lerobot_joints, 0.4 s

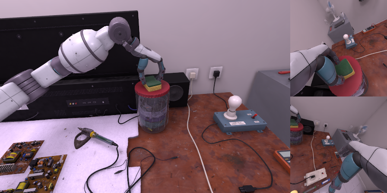R joints 152 65 -72 119 -90 99 -127, 602 -286 1222, 0 0 -100, 100 0 0, 119, tips 21 -14 152, 30 130 154, 6 130 155. L joints 118 45 -59 91 76 -79 13, 864 212 1032, 0 0 -100, -88 48 0, 49, tips 21 -22 154, 30 -91 155, 6 -91 155. Torso joints 292. Camera 378 -208 1340, 61 59 -53, 67 -74 -5
{"right_j1.pos": 152.4, "right_j2.pos": 65.5, "right_j3.pos": -72.4, "right_j4.pos": 119.0, "right_j5.pos": -89.7, "right_j6.pos": 99.3, "right_j7.pos": -127.2, "right_grip.pos": 100, "right_thumb_x.pos": 21.3, "right_thumb_y.pos": -13.5, "right_thumb_z.pos": 151.9, "right_index_x.pos": 30.0, "right_index_y.pos": 129.6, "right_index_z.pos": 153.6, "right_middle_x.pos": 5.7, "right_middle_y.pos": 130.2, "right_middle_z.pos": 154.5, "left_j1.pos": 117.8, "left_j2.pos": 45.4, "left_j3.pos": -58.9, "left_j4.pos": 90.9, "left_j5.pos": 75.7, "left_j6.pos": -79.3, "left_j7.pos": 12.6, "left_grip.pos": 41, "left_thumb_x.pos": 21.3, "left_thumb_y.pos": -21.8, "left_thumb_z.pos": 153.8, "left_index_x.pos": 29.7, "left_index_y.pos": -90.5, "left_index_z.pos": 155.0, "left_middle_x.pos": 6.2, "left_middle_y.pos": -91.0, "left_middle_z.pos": 154.8, "t1.pos": 291.6}

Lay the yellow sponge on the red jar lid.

{"right_j1.pos": 152.4, "right_j2.pos": 65.5, "right_j3.pos": -72.4, "right_j4.pos": 119.0, "right_j5.pos": -89.7, "right_j6.pos": 99.3, "right_j7.pos": -127.1, "right_grip.pos": 100, "right_thumb_x.pos": 21.2, "right_thumb_y.pos": -13.5, "right_thumb_z.pos": 151.9, "right_index_x.pos": 30.0, "right_index_y.pos": 129.5, "right_index_z.pos": 153.6, "right_middle_x.pos": 5.7, "right_middle_y.pos": 130.2, "right_middle_z.pos": 154.5, "left_j1.pos": 117.7, "left_j2.pos": 45.4, "left_j3.pos": -59.0, "left_j4.pos": 91.0, "left_j5.pos": 75.6, "left_j6.pos": -79.2, "left_j7.pos": 12.6, "left_grip.pos": 72, "left_thumb_x.pos": 21.2, "left_thumb_y.pos": -3.6, "left_thumb_z.pos": 152.9, "left_index_x.pos": 29.7, "left_index_y.pos": -110.4, "left_index_z.pos": 154.0, "left_middle_x.pos": 6.1, "left_middle_y.pos": -110.7, "left_middle_z.pos": 154.0, "t1.pos": 291.5}
